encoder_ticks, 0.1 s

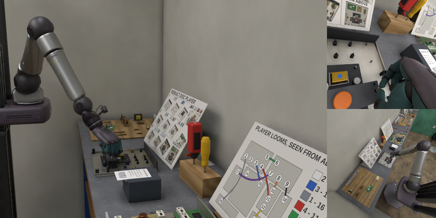R joints 71 47 17 103 -41 -5 23, 398 -419 873, 5 5 -100, 74 -67 1, 0, tips 17 35 106, 19 53 109, 6 44 66, -10 41 59, -21 41 53. Torso joints 719. Base. Camera 225 -1802 1368, 26 94 -21, 96 -26 1
2852,2585,2240,3223,1578,1993,2307,0,17,35,106,19,53,109,6,44,66,-10,41,59,-21,41,53,719,0,0,2048

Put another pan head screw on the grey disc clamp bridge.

2851,2588,2238,3223,1579,1989,2306,0,18,39,104,19,49,106,6,45,66,-10,42,59,-21,41,53,719,0,0,2048
